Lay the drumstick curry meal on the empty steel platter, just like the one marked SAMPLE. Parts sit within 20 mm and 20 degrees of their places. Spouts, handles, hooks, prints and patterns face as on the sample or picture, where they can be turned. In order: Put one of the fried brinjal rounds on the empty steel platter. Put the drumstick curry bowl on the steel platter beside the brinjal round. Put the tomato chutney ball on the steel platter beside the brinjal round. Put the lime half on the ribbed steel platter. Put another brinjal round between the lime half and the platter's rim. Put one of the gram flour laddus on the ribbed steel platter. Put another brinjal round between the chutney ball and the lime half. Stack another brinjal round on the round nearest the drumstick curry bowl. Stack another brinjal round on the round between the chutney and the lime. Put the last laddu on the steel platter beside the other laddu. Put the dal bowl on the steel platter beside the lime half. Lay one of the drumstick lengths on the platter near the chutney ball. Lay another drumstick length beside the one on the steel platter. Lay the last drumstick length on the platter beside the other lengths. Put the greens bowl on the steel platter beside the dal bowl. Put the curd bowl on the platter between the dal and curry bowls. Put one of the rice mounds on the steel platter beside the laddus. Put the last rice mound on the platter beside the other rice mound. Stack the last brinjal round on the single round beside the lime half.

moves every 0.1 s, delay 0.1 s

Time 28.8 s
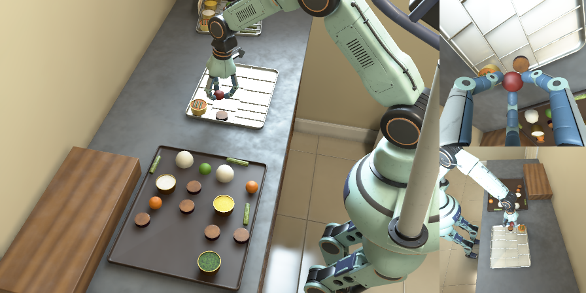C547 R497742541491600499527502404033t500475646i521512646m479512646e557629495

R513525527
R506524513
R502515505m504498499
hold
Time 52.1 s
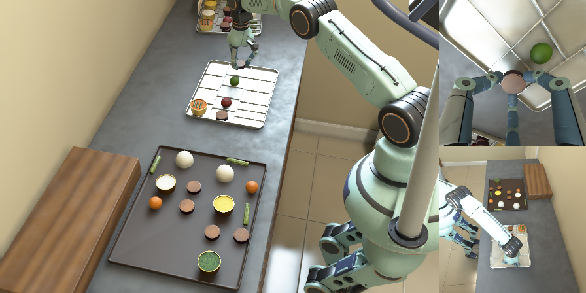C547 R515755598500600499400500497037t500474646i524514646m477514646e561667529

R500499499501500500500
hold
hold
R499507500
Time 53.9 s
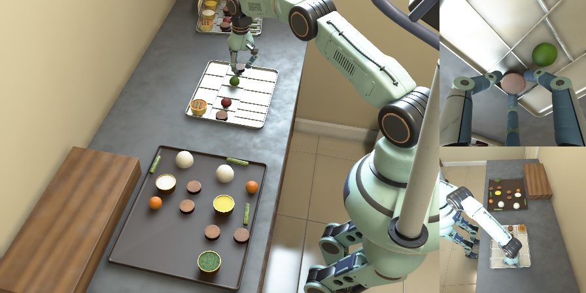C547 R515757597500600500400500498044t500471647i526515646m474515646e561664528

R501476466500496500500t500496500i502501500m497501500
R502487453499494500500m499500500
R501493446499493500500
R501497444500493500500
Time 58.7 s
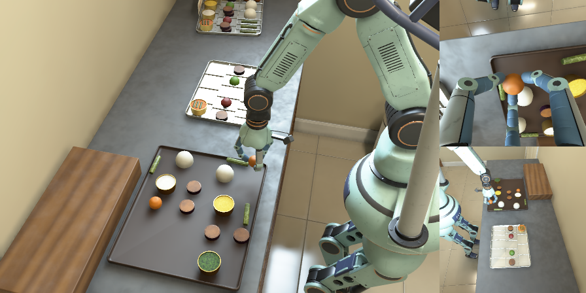C547 R522747473500600500422500437031t500478646i521512646m479512646e568611465

R509499552500500500500t500505498
R510500553
R510500554
R509500553
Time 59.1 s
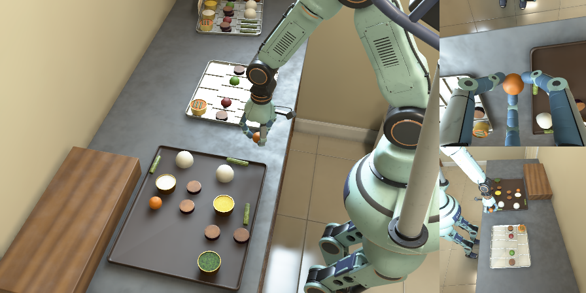C547 R526746499500600499422499438031t500478646i521512646m479512646e570612477

R509501553
R509501553
R510500552
R509500552
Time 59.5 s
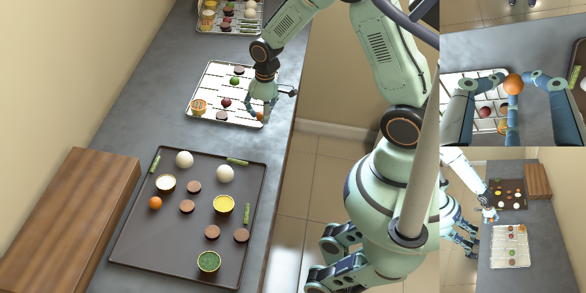C547 R530746520500600499422500438031t500478646i521512646m479512646e571614485

R509500553
R509500553
R510501554
R510501553
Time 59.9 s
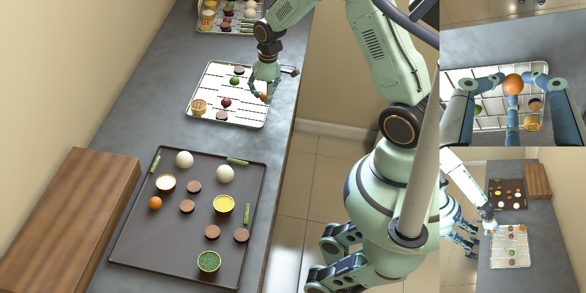C547 R534746543500600500422500438031t500478646i521512646m479512646e571619496

R509500552500500500500
R509500552
R509502552
R509504552
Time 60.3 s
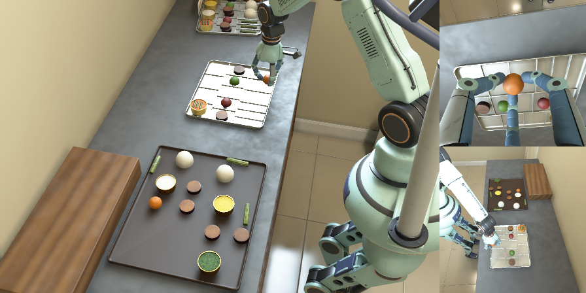C547 R539747569500600499422499437031t500478646i521512646m479512646e573629511

R509510551
R508515546
R506520533
R503521518
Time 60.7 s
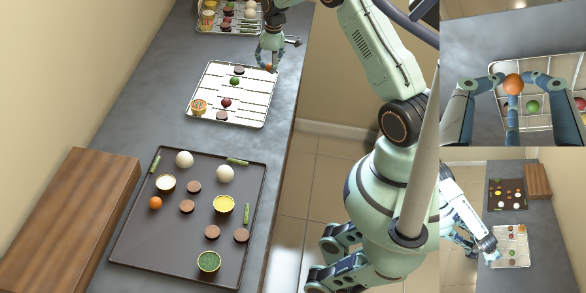C547 R542752587500600499422500438031t500478646i521512646m479512646e573639521

R501513507
R500504501
hold
hold
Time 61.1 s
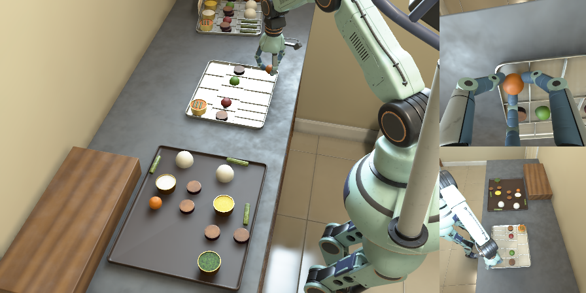C547 R543756590500600500422500438031t500478646i521512646m479512646e573645525

R500506500
R500511500
R500510500501500501500
R500506500
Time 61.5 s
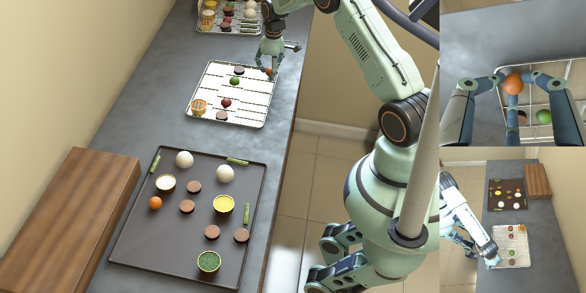C547 R543760590500600500422500437031t500478646i521512646m479512646e573646526

R500503499
hold
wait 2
Rt500502499i497498499m503498499
R500498500t500501500i499500500m501500500
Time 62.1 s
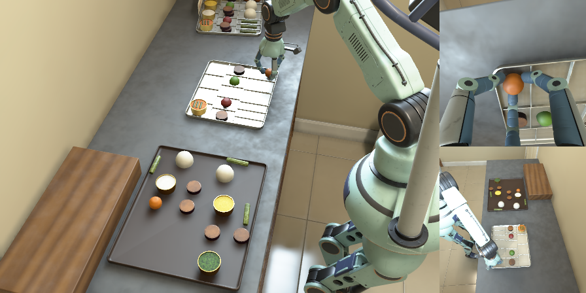C547 R543760590499600501422500438031t500478646i521512646m479512646e573646526

R500492500t500498500i502501500m498501500
R500486499t500496500i504502500m496502500
R499477491t500488500i509505500m491505500
R496472480t500487500i510505500m491505500
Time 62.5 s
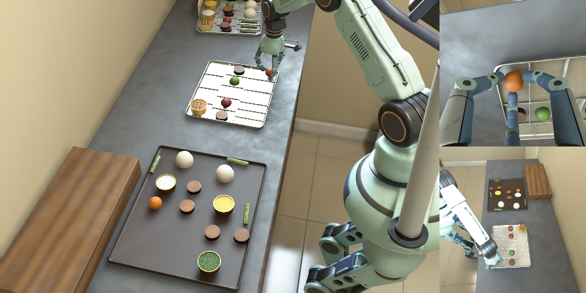C547 R543756589499600501422500438037t500474646i524514646m476514646e573644525

R493477465t500491500i507504500
R491488453499499499500
R490494447
R489497446499499499500
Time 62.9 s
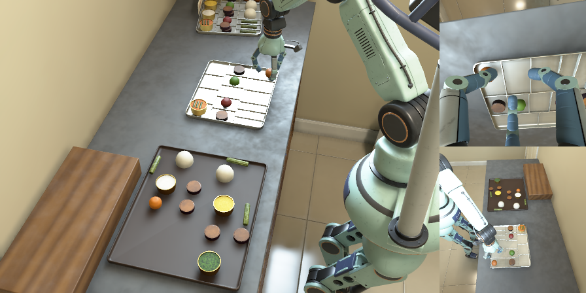C547 R540748573500600501422500437057t500463646i532518646m469518647e573632515

R490499447499498499500
R490500448
R490500447499499499500
R490500447499499499500
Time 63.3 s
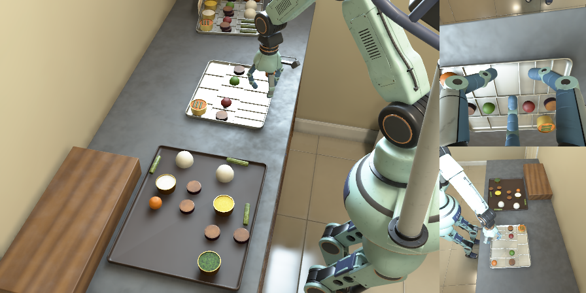C547 R535747550501600500424501436057t500463646i532518646m468518647e571623502

R490500447499499500500
R490500447499499500500
R490500447499498499500
R490500447
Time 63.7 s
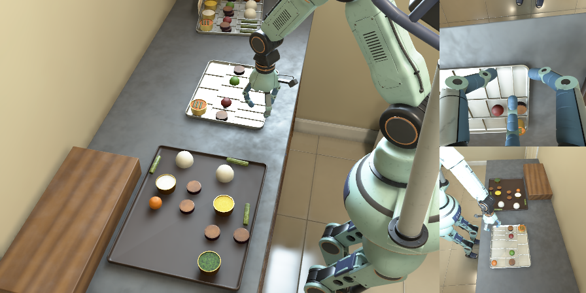C547 R531747526502600500425501434057t500463646i532518646m468518647e570617491

R489500448499499500500
R490500448499499500500
R490500448499499500500
R490500448499499499500
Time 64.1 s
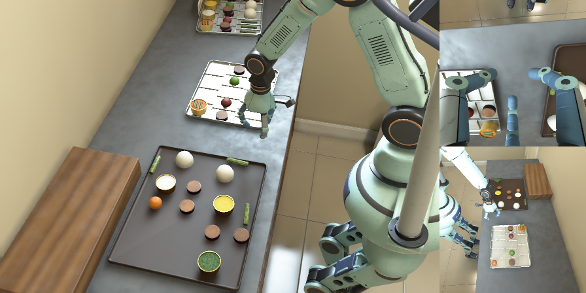C547 R525748500502600500426501433057t500463646i532518646m468518647e568613478

R490500448499499499500
R489500447498498500500
R490500448
R490500448499499500500
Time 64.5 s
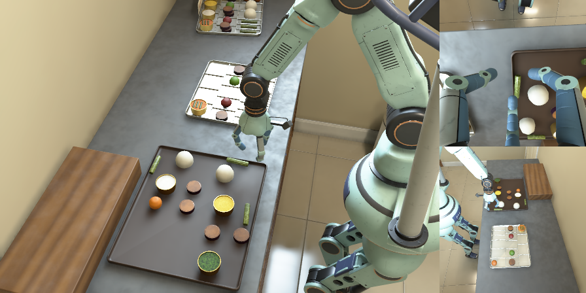C547 R522748479503600499427501431057t500463646i532518646m468518647e567613470

R489500448499499499500
R489500447499499499500
R489500447499499500500
R489500448499499500500
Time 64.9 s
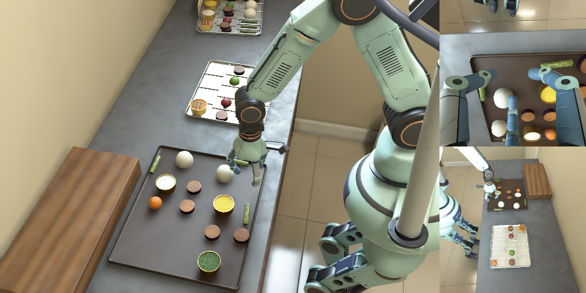C547 R517747456504600499428502430057t500463646i532518646m468518647e564613461

R489501447499499500500
R489502447498498500500
R489503448
R489504451499499499500
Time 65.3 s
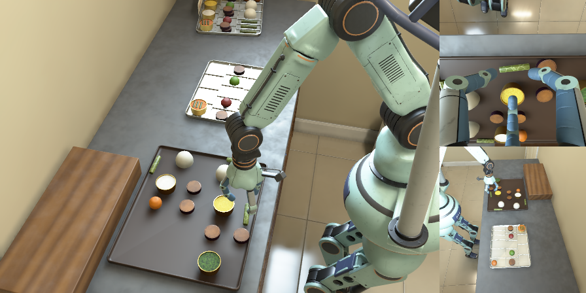C547 R513748433504600498430502429057t500463646i532518646m468518647e560615451

R492508461
R494510473
R497507487
hold
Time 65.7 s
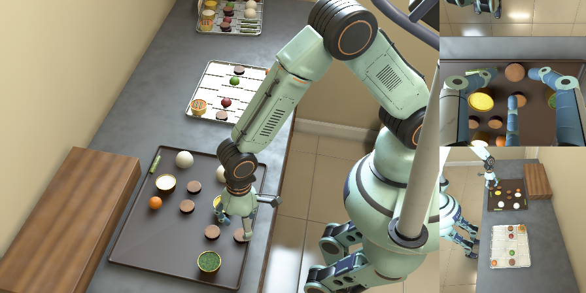C547 R510751417506600498431502428057t500463646i532518646m468518647e556620442

hold
hold
R500510500t500505500i496498500m504498500
R501520499500499501500
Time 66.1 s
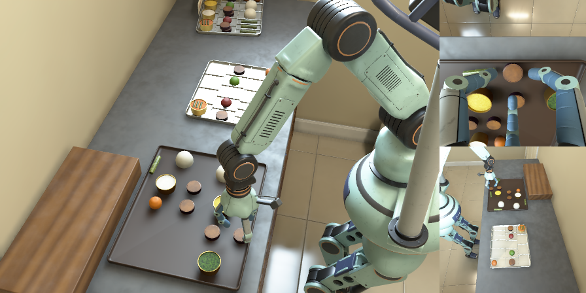C547 R509752417505600497430502428057t500463646i532518646m468518647e555621441

R501521500t500505500i496498500m504498500
R501516500t500505500i496498500m504497500
R501510500t500505500i496498500m504497500
R500505500t500505500i496498500m504498500
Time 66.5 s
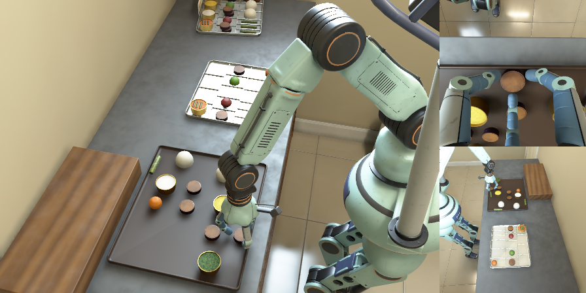C547 R510760417505600498431501427045t500471646i527516646m473515646e551625440

Rt500505500i496498500m504498500
Rt500502500i499499500m504498500
Rt500502499i497498499m503498499
Rt500505498i493496497m507496497
R500499500t500504499i495497498m504497498
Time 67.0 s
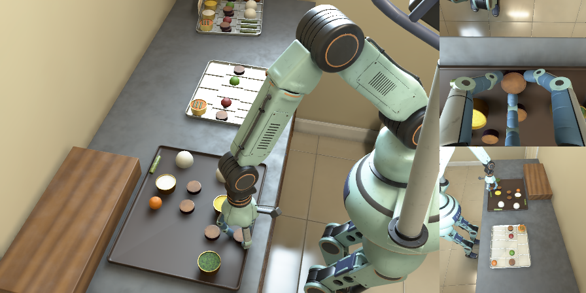C547 R510761417504600498431501428038t500474646i525514646m477513647e550625440

R500494500t500503499
R500487501m504498499
R500476508
R500469518
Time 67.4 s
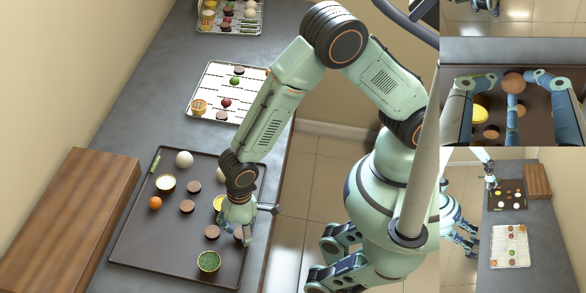C547 R510757418504600498431501427038t500474647i524514646m476513646e552624440

R500476533
R499486547
R498493553500500500500t500504499m505498498
R499497553
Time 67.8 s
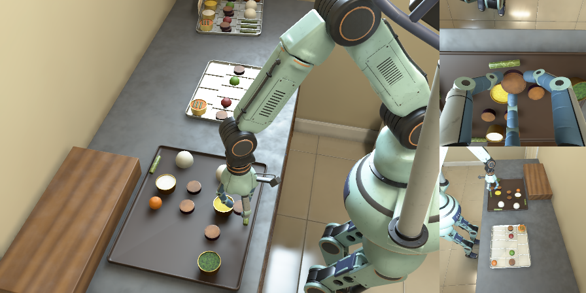C547 R509747437504600497431501428038t500474646i524514646m477513647e559616452

R499499554i494496498m506497497
R499500554t500505498
R499500554m506497498
R499500553
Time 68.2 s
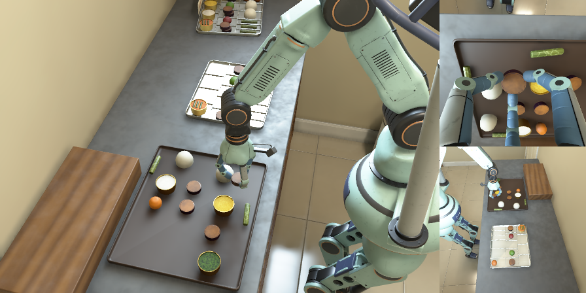C547 R509747461504600497431500428037t500475646i524514646m477513646e560616462

R499500553
R499501554500501500500
R498500554
R498500554
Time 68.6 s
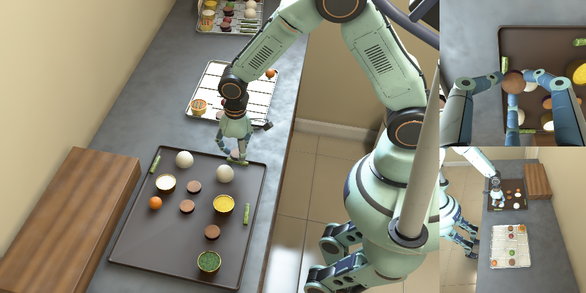C547 R509747484504600496430500428037t500475646i524514646m477513646e560618472

R499500554
R499500553
R499501554
R499501554
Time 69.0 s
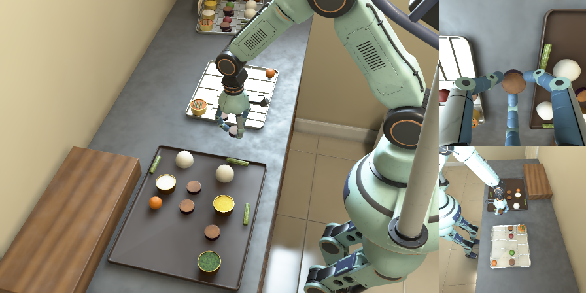C547 R508747505504600496431500428037t500475646i524514646m477513646e559620480

R499500554
R498500554
R498500554
R499500553
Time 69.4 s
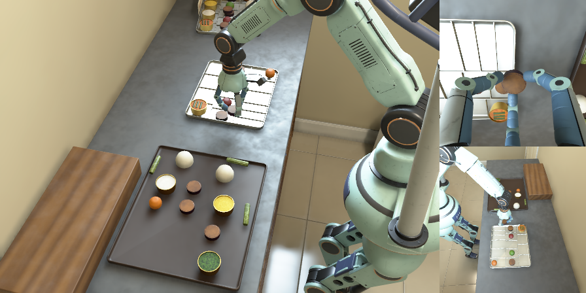C547 R508747529504600496431500428037t500475646i524514646m477513646e558626492

R499501553
R499503554
R498506553
R498510549
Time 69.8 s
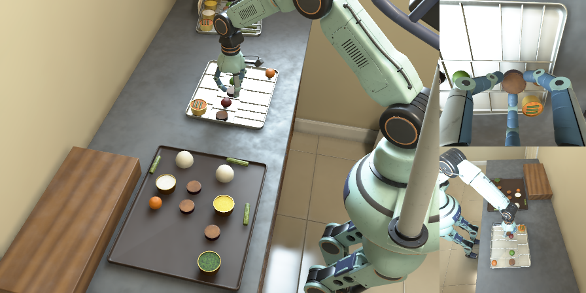C547 R507748556504600496431500428037t500475646i524514646m477513646e556639507

R499515537
R500517523
R500511510
R500504502
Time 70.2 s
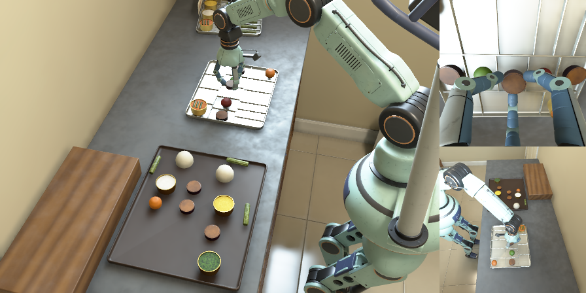C547 R507754567504600497431501428037t500475646i524514646m477513646e555648513

hold
hold
R499507500
R498514500
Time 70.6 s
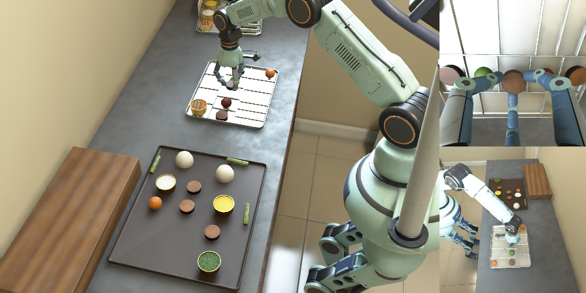C547 R507756567504600497431501428037t500475646i524514646m477513646e555649514

R499515500i493497498
R499511500
R500507499
hold
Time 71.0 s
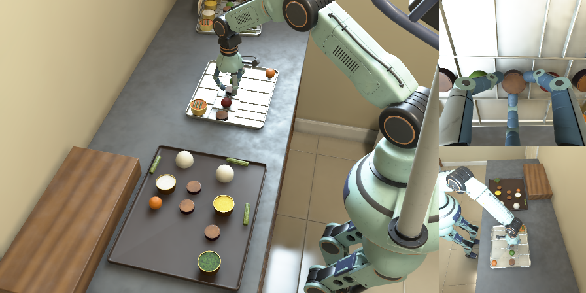C547 R506760567504600497431501428037t500475646i524514646m477513646e554652515

R500501500
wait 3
R500499500t500502499i497498499m503498499
R500497500t500499500i499500500m501500500
R500492500t500498500i502501500m498501500
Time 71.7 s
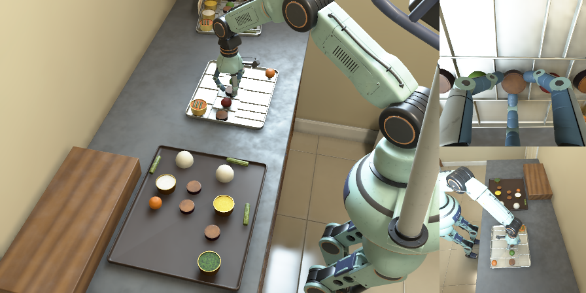C547 R506761567504600497431501428038t500474646i524514646m477513646e554652515

R500486499t500496500i504502500m496502500
R498477491t500490500i508505500m492505500
R495471480i507504500
R491477465i504502500
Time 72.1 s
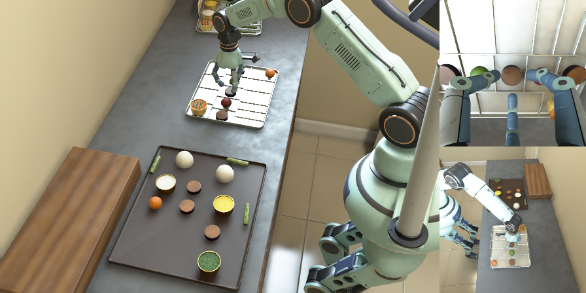C547 R506753565504600497431501428051t500467646i529518646m471517646e555648513

R487487453m498501500
R486495447501500500500
R486498446
R486499447
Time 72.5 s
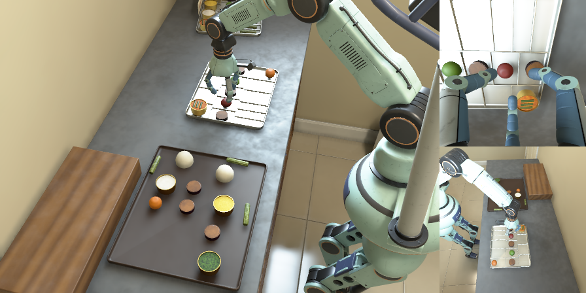C547 R499748541504600499431502428058t500463646i532519646m468518647e554635498

R486500448
R486500447
R486500447500500501500
R486500447
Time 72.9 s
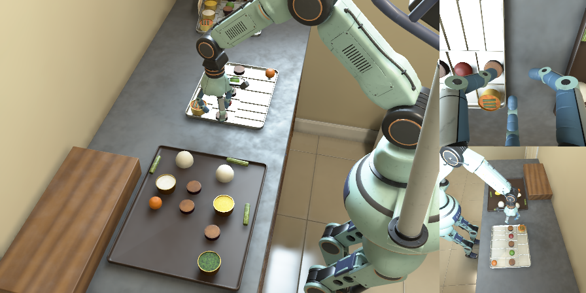C547 R493748518503600499430502428058t500463646i532519646m468518647e551630487

R486500447
R486500447
R486500448500499501500
R486500448
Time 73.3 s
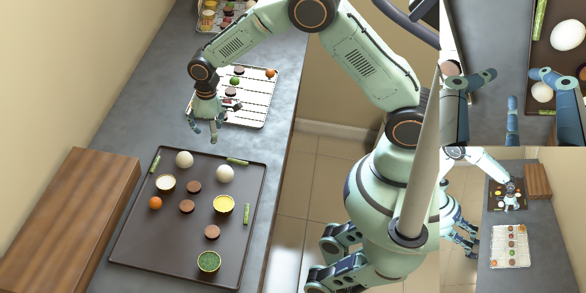C547 R488748497503600499431502428058t500463646i532519646m468518647e549629479

R486500447500500501500
R485500447
R486500448
R486500448500500501500
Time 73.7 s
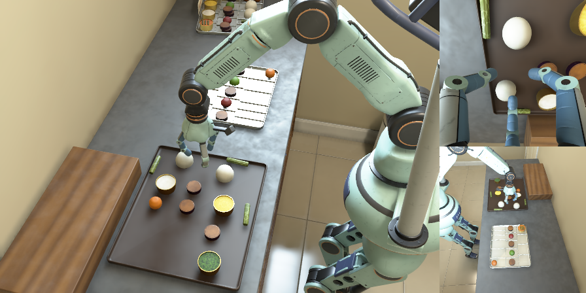C547 R481748474502600500431501428058t500463646i532519646m468518647e547628468

R486501447
R486503447
R487505450
R489508460500500501500
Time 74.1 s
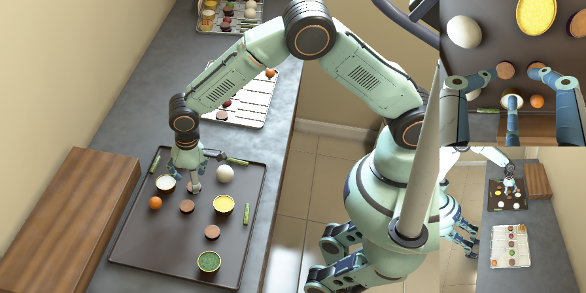C547 R475748451501600501431501428058t500463646i532519646m468518647e543631457

R493510474
R497507487
hold
hold
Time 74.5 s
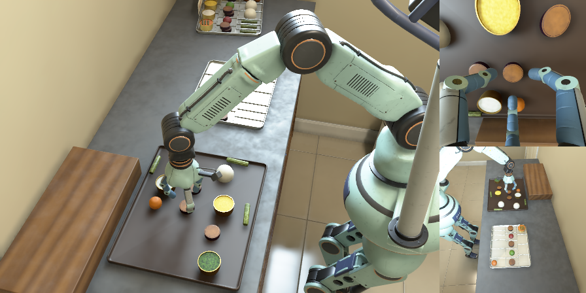C547 R473752441500600501431501428058t500463646i532519646m468518647e540635451

hold
R500511500t500504500i496497500m504498500
R500521500499500500500
R499522500t500504500i496497500m504498500
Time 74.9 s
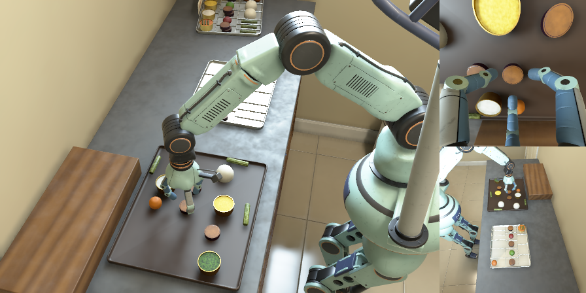C547 R473756441500600500431500428052t500466646i529517646m471517646e538637451

R499516501t500504500i496498500m504498500
R500510500t500504500i496498500m504498500
R501505500t500504500i496498500m504498500
Rt500504500i496498500m504497500
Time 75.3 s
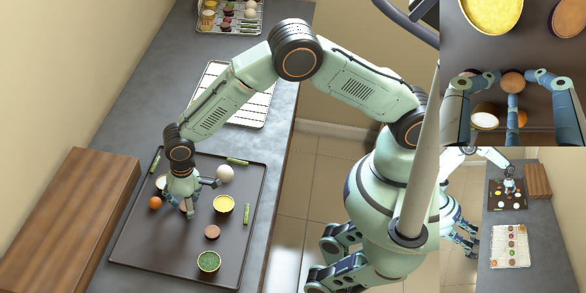C547 R473761441500600500431500428043t500470646i526515646m474515646e536640451

Rt500504500i496498500m504497500
Rt500504500i496498500m504497500
Rt500501500i497498499m503498499
R500499500t500504498i493496497m507496497
R500495500
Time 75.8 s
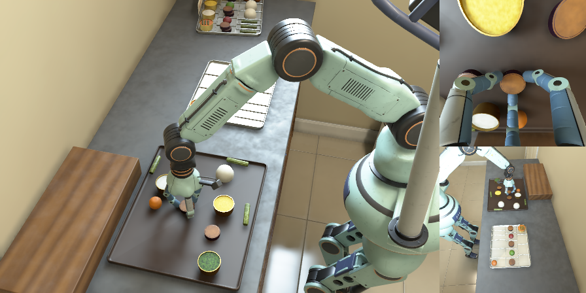C547 R473761441500600500431500428038t500473647i523513647m477513647e536640451

R500487501t500505498
R502477506
R504470515
R507475529
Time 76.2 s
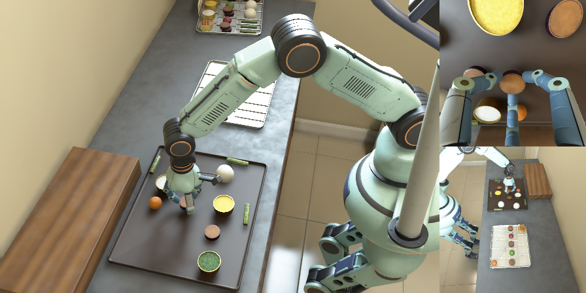C547 R473754443500600500431500428036t500473646i522513646m478513646e540634453

R511485543
R512493550
R513496551
R513499550
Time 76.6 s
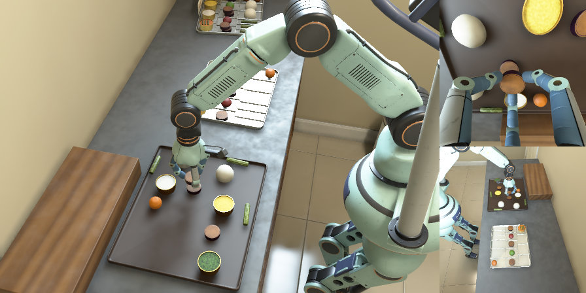C547 R477748459500600500431500428036t500473646i522513646m478513646e544630460

R512500550
R512500551
R513500550
R513500550
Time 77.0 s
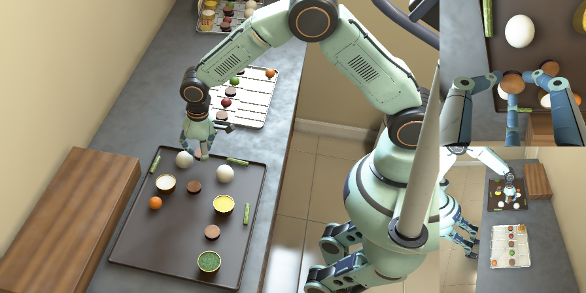C547 R483747484500600500431500428036t500473646i522513646m478513646e548628473

R512500550
R512500550
R513500550500501500500
R513500551
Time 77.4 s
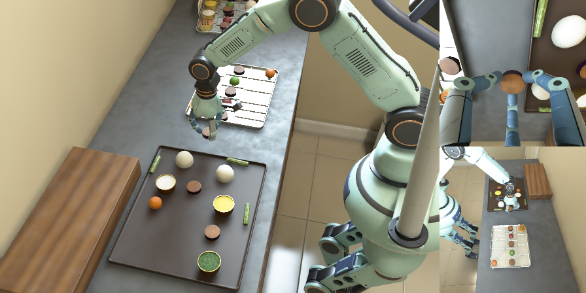C547 R488747503500600500431500428036t500473646i522513646m478513646e550628480

R512502550
R513505550
R512508547
R509511535
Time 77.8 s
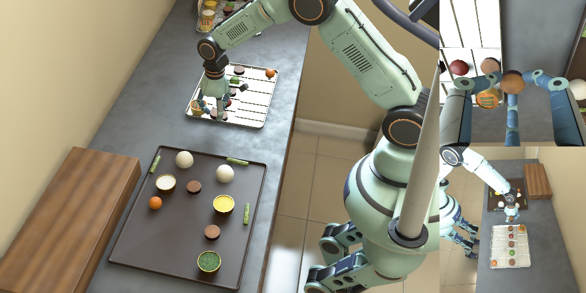C547 R494748526500600499430499428036t500473646i522513646m478513646e552631491

R505513522
R502509510
R501503503
Ri495496498
